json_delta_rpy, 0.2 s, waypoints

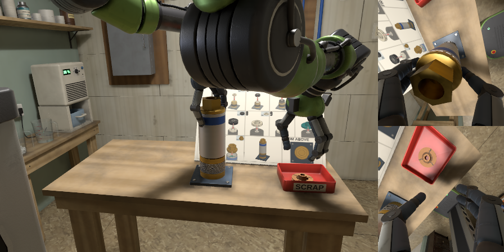R 448 -398 931, 0 0 -100, -76 -65 0, 59, tips 0 -39 145, 12 38 146, -12 38 146. L 529 -171 997, 18 -11 -98, -84 50 -21, 72, tips 0 44 145, 12 -45 147, -12 -44 146. Base. Camera -172 -237 1177, 94 18 -29, 17 -98 -4

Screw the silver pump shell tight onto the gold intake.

{"right": {"position": {"x": -0.3, "y": -0.4, "z": -0.1}, "thumb": {"thumb_x": 0.0, "thumb_y": -0.3, "thumb_z": 0.0}, "index": {"index_x": 0.0, "index_y": -0.4, "index_z": 0.1}, "middle": {"middle_x": 0.0, "middle_y": 0.7, "middle_z": 0.0}}, "left": {"position": {"x": -0.7, "y": -0.5, "z": -0.1}, "rotation": {"roll": 0.4, "pitch": -0.2, "yaw": -36.5}, "grip": 0.45, "thumb": {"thumb_x": 0.0, "thumb_y": -13.5, "thumb_z": -1.6}, "index": {"index_x": 0.0, "index_y": 12.4, "index_z": -0.9}, "middle": {"middle_x": 0.0, "middle_y": 11.5, "middle_z": -0.9}}, "base": {"forward": 0.1, "left": 0.1, "turn_left": 0.0}}
